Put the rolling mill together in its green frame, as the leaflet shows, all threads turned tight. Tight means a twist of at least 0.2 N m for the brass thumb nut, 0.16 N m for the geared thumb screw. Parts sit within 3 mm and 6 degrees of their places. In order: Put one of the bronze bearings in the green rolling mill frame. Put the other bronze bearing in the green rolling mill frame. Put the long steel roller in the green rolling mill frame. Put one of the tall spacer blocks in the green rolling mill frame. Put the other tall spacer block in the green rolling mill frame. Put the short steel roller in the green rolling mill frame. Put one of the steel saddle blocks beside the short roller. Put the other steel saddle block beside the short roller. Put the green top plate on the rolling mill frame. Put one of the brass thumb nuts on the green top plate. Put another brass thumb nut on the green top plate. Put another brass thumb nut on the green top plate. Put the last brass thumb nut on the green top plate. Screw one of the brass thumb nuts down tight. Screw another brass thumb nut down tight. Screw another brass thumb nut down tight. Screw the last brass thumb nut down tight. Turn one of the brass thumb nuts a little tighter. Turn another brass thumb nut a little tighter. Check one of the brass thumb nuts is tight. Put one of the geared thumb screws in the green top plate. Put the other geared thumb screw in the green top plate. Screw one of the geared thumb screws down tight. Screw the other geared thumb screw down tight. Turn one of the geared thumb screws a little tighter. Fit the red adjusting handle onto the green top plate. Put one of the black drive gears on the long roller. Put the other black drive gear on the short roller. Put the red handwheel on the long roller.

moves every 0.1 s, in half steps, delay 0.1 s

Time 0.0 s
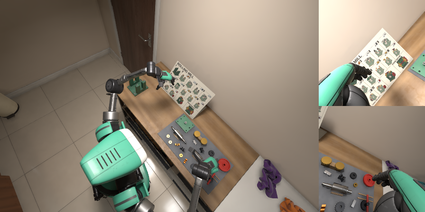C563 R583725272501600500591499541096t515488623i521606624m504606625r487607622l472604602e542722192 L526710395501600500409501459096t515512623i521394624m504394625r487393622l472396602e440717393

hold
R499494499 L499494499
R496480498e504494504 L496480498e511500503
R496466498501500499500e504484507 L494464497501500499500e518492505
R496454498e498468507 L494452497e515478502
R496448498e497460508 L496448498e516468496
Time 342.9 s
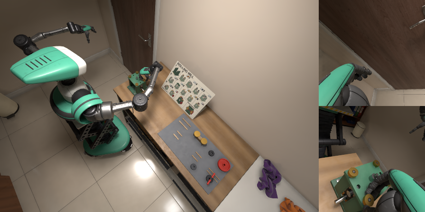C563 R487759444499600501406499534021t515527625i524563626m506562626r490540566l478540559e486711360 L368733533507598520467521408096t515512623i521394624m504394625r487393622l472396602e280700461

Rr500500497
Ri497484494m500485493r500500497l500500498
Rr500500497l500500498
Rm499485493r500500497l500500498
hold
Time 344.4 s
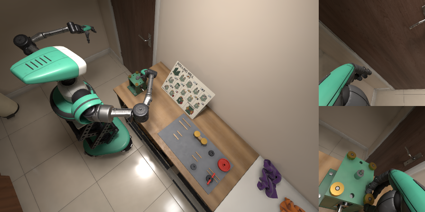C563 R488759444500600502463499593016t514531624i525562625m505561625r490543556l478542551e489706339 L368733533507598520467521408096t515512623i521394624m504394625r487393622l472396602e280700461

R498500480500580500500
R495500480500576500500t505527489i496483493m500481491e494468484
R492500483499572501500
R491500484497568500500t505523490i495479492m500478489
R491500484497566500500t505525488i496481493m500479491
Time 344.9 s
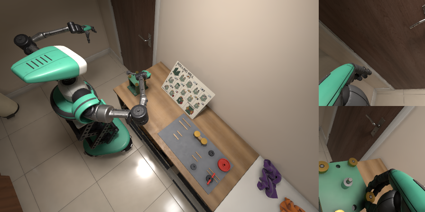C563 R487759442501600504532496595016t514536623i525566626m506567627r490543556l478542551e487698333 L368733534507598520467521408096t515512623i521394624m504394625r487393622l472396602e280700461

R489500485496566501500
R489500485496564501500e498484548
R488500487496562501500
R488502487496560501500
R486502485496558501500t507522490
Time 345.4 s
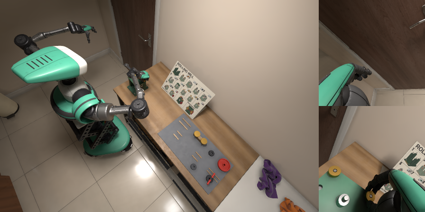C563 R486759442502600504574496567015t511538622i527567626m509570627r490543556l478542551e487695343 L368733534507598520467521408096t515512623i521394624m504394625r487393622l472396602e280700461

R486502485496554501500
R484502485496546501500e491492549
R483500488496526501500
hold
hold
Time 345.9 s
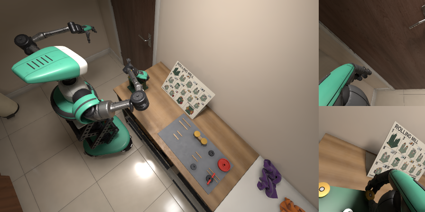C563 R485759442503600504596496527013t508541621i528569626m509570628r490543556l478542551e486694354 L369733534507598520467521408096t515512623i521394624m504394625r487393622l472396602e281700461

R486500485494502503500
hold
hold
R482500487497508503500
R478500485497514503500
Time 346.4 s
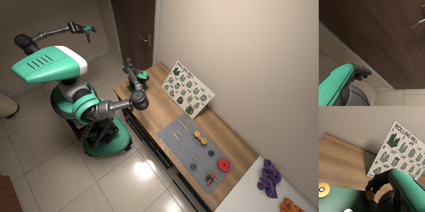C563 R485759442503600503596496526013t508542621i528569626m509570628r490543556l478542551e486694354 L368733534507598520467521408096t515512623i521394624m504394625r487393622l472396602e280700461

R476500486496524504500
R476500486494534503500
R476502486494538503500
R476502486494538503500
R478502485496526504500t509515493i493478493
